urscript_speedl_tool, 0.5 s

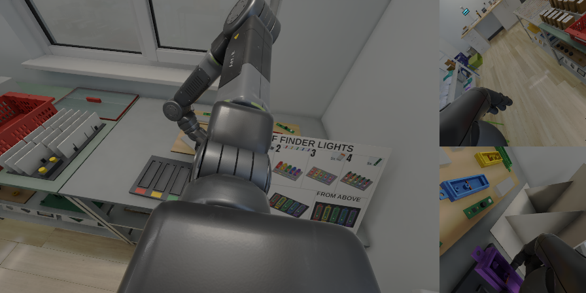R -25 518 399, -4 93 -36, 99 0 -11, 18, tips 15 24 124, 15 69 125, 6 45 63, -10 43 56, -22 42 51. L -522 78 -143, 0 100 0, 99 0 -15, 96, tips 15 12 123, 21 -106 124, 4 -106 125, -13 -107 122, -28 -104 102. Base. Head -81 47. Camera 602, 3 74 68, 100 -4 0

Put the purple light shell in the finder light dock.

speedl(in_tool([-0.071, 0.049, 0.097, 0.05, 0.00, 0.13]), a=5) # right
rq_move(248) # right
set_thumb([0.000, 0.000, 0.000]) # right
set_index([0.000, 0.000, 0.000]) # right
set_middle([0.000, 0.000, 0.000]) # right
set_ring([0.000, 0.000, 0.000]) # right
set_little([0.000, 0.000, 0.000]) # right
speedl(in_tool([0.000, 0.000, 0.000, 0.00, 0.00, 0.00]), a=5) # left
rq_move(0) # left
set_thumb([0.000, 0.000, 0.000]) # left
set_index([0.000, 0.000, 0.000]) # left
set_middle([0.000, 0.000, 0.000]) # left
set_ring([0.000, 0.000, 0.000]) # left
set_little([0.000, 0.000, 0.000]) # left
set_base([0.000, 0.000, 0.000])
set_head([0.00, 0.00])
